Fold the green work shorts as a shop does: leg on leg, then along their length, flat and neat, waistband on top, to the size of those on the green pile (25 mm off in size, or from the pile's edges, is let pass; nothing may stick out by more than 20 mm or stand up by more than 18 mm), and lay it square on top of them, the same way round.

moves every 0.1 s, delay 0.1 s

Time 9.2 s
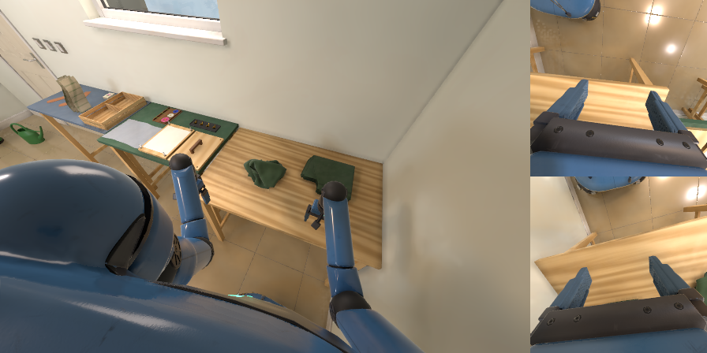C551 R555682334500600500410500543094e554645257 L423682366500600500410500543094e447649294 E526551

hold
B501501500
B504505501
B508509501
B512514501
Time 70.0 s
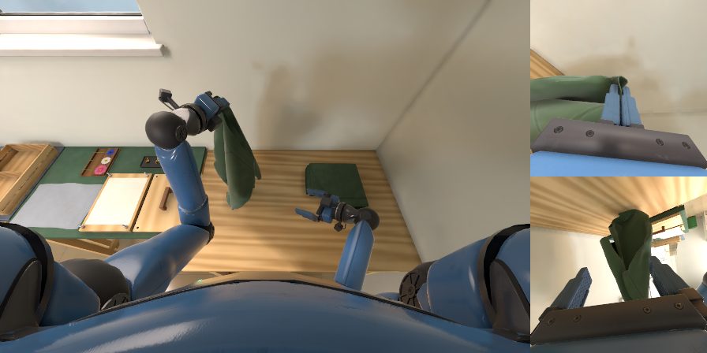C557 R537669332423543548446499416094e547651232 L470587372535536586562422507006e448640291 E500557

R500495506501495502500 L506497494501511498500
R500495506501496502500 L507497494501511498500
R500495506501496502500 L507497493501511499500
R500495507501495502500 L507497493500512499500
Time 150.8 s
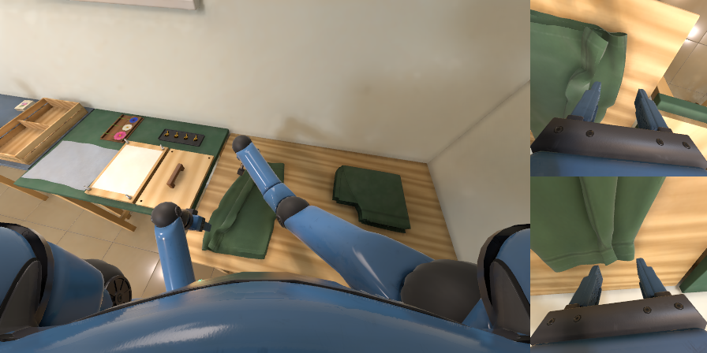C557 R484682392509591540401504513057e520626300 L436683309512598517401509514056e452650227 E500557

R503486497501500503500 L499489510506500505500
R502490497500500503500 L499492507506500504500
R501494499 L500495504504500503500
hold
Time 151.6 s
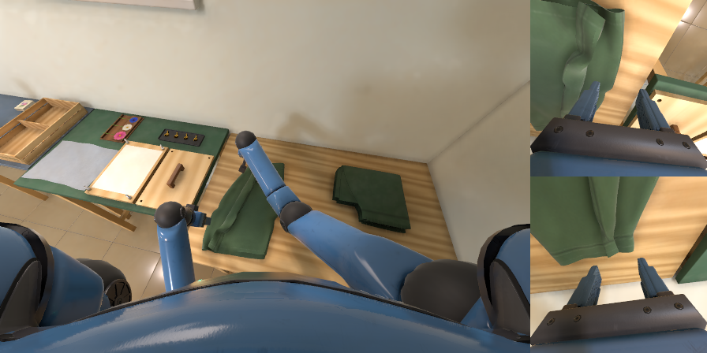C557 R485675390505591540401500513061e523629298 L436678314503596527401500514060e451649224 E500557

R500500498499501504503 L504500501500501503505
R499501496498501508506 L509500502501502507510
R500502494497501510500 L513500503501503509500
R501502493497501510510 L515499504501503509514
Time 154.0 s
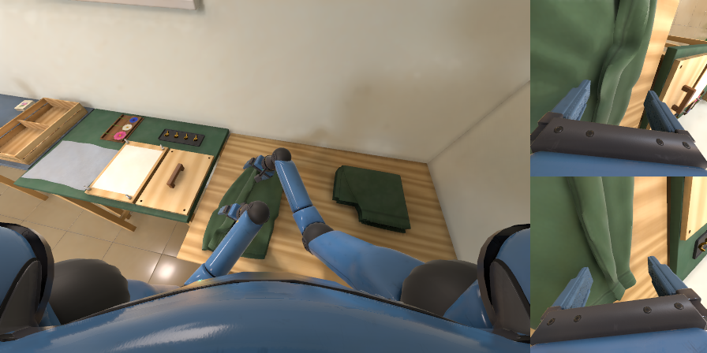C557 R484687377448582525423443527091e540641286 L462687320447581523423442527091e445652245 E500557

R499505501 L499506500
L500502500500500500500
hold
hold
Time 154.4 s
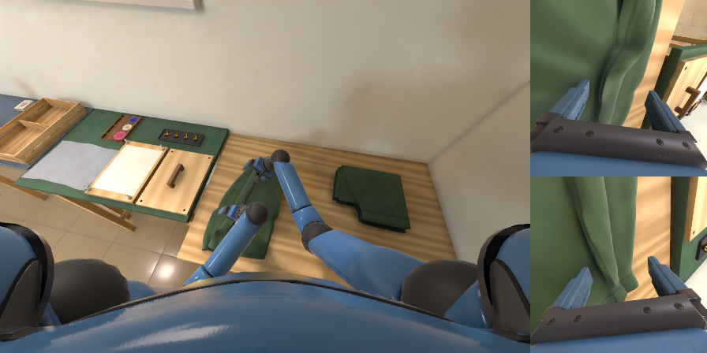C557 R484689377448582525423443527091e540641287 L462690320447582524423443527091e444652244 E500557

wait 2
R499501500 L498500500
R497502500 L497501501
R495501501 L495501501
R494500502 L494501502
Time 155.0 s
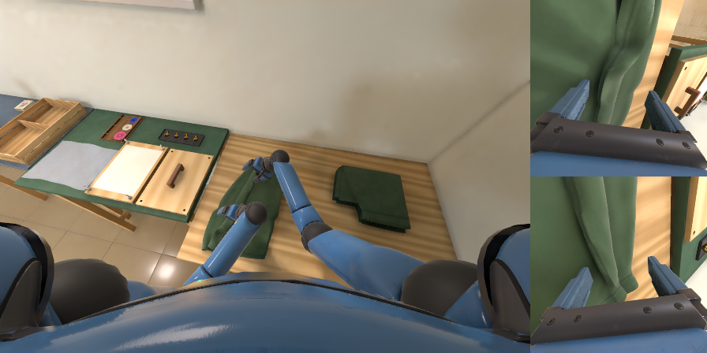C557 R483690378448582525423443527091e539641287 L461690321448582523423443527091e444652243 E500557

R492500503 L493500503
R491500503 L491500503
R491500503 L490500503
R490499503 L491499503
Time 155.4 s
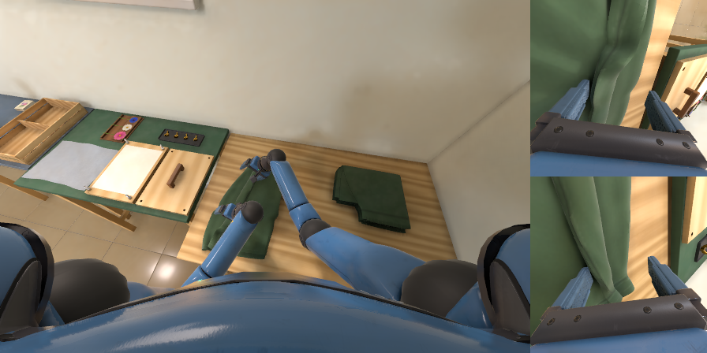C557 R479690379448582525423443527091e537639289 L457690322448582523423443527091e443652242 E500557

R490496503 L491496503
R490495503 L490494503
R490493504 L490493503
R491492504 L490493503
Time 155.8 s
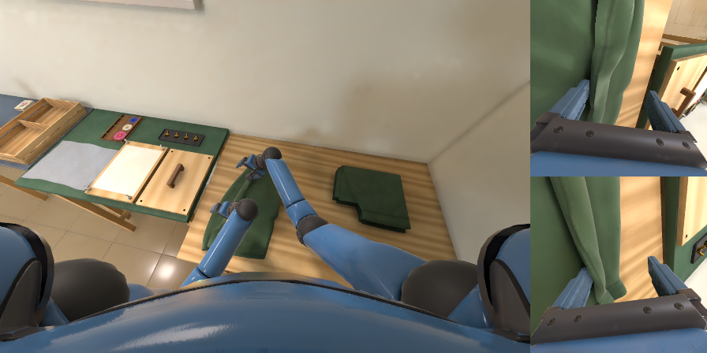C557 R475688380448582525423443527091e536638291 L453688323448582523423443527091e443652242 E500557

R493495502 L489495504
R493497502 L488497504
R493498503 L487498505
R492499503 L486499505
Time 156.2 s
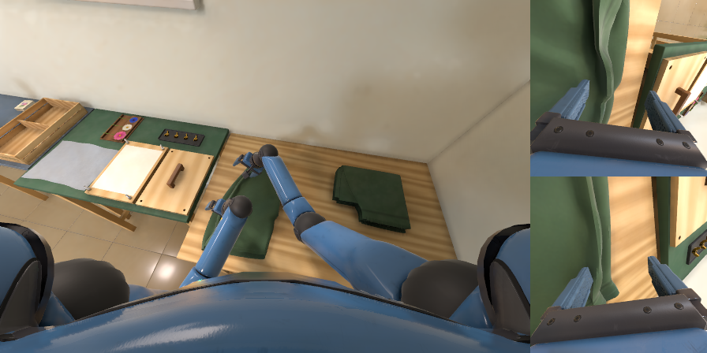C557 R471686382448582525423443527091e533636293 L447686325448582523423443527091e443652241 E500557

R491501502 L486500505
R489501503 L487501504
R488502504 L487503504
R487503505 L487504504
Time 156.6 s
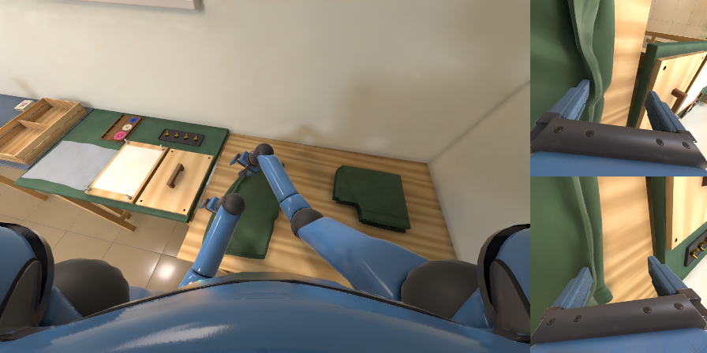C557 R467687383448582525423443527091e530633296 L441687327448582524423443527091e443652240 E500557

R486503505 L487503505
R485502505 L487502505
R485499505 L486500505
R485497505 L485497505
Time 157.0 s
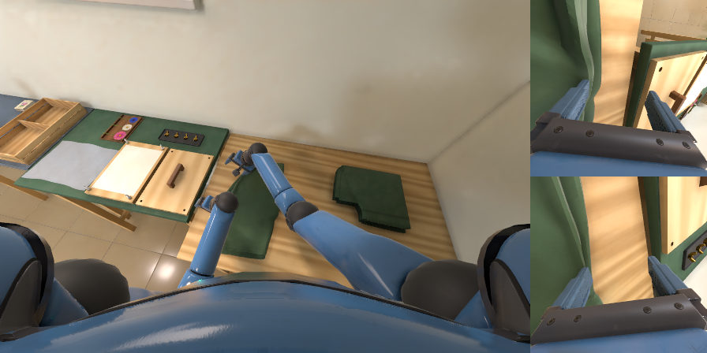C557 R460688385448582525423443527091e526629300 L435688330448582523423443527091e444652240 E500557

R487496504 L486496504
R489496503 L489496503
R494498502 L494497502
hold
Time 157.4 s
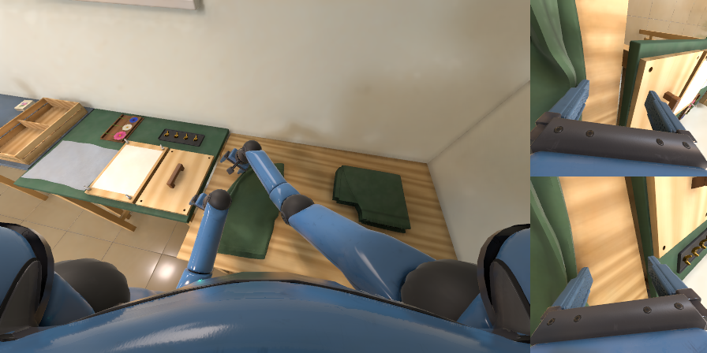C557 R455687387448582525423443527091e523625303 L431687331448582524423443527091e445652240 E500557

hold
hold
hold
R502494501502500500500 L501495498501500498500
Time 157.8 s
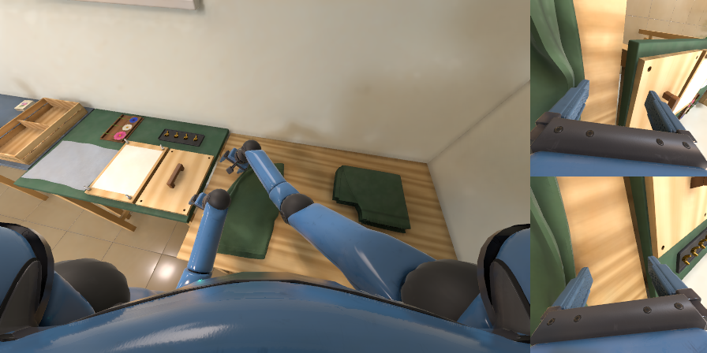C557 R455687387448582525423443527091e523625303 L431687331448582524423443527091e444652240 E500557

R505488503503500499500 L503491495503500496500
R507485504503500498500 L504488493504501495500
R508483504503500498500 L504486492503501495500
R509486504503501498500 L505488491503500495500
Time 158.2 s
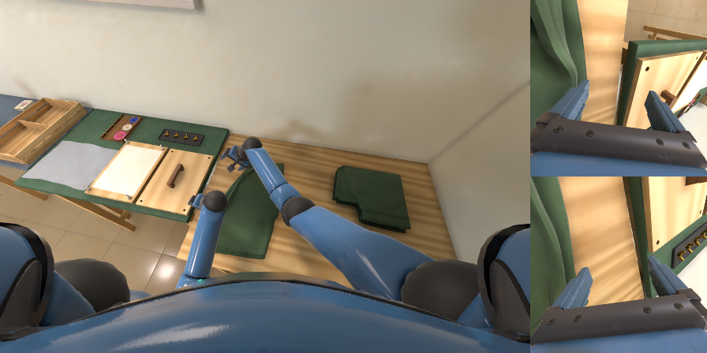C557 R458682388450582529422443525091e524627301 L432683329453584528420446525091e444651237 E500557

R510490504503501498500 L506492491503500495500
R512495504502499499500 L507497488500499497500
R515499504500498499500 L507500485498498499500
R519501505499498499500 L509502482497497499500
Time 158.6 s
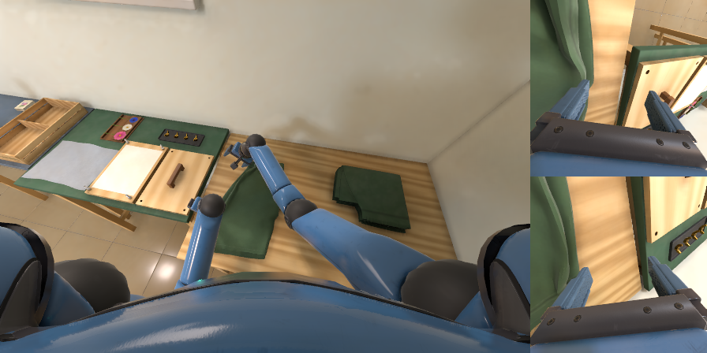C557 R464678390452582531420444522091e527629300 L435680323457586528416451524091e442651232 E500557

R522500505499497500500 L511502480497496498500
R524500504499497500500 L513502479497496499500
R525500504499498499500 L514503477496497499500
R525500504500498499500 L515503477496497499500
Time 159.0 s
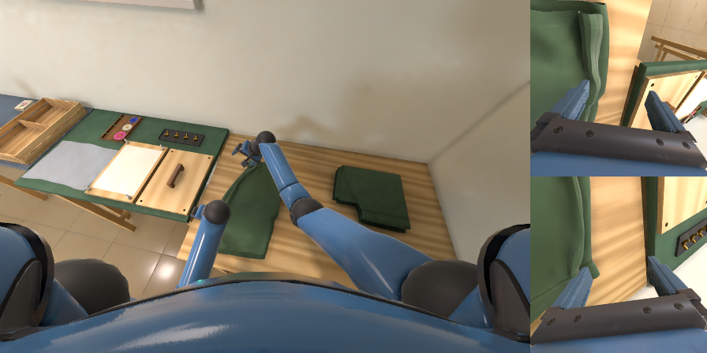C557 R473678392451583528419445520091e531629301 L440681315457588523414453521091e440650229 E500557

R525500504500498499500 L514503477497497498500
R524500504499498500500 L513503479497497498500
R521500504499498500500 L512503481497496499500
R517501503499498499500 L510502484496496499500
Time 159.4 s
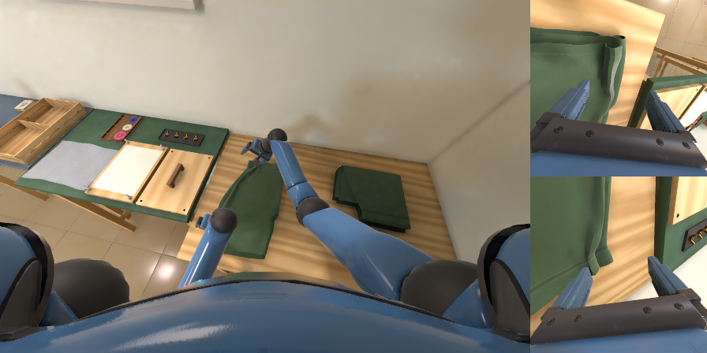C557 R484678394451583526418446518091e536630303 L447682305458589516412456519091e436649227 E500557

R513500502499498499500 L507502488496497499500
R507500501 L504501494
R502500500500499500500
hold
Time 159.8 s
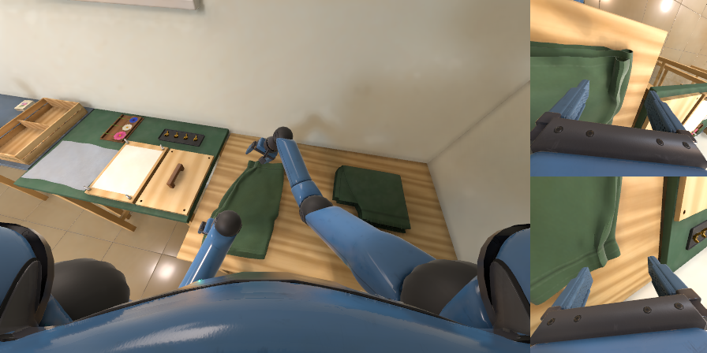C557 R488679395451584524417447516091e538629303 L449683301458590512412457518091e435649227 E500557

R500499500
R500500500 L500500499
R499507501 L497505499
R498514502 L494510500500500499500
R497519502 L492514500
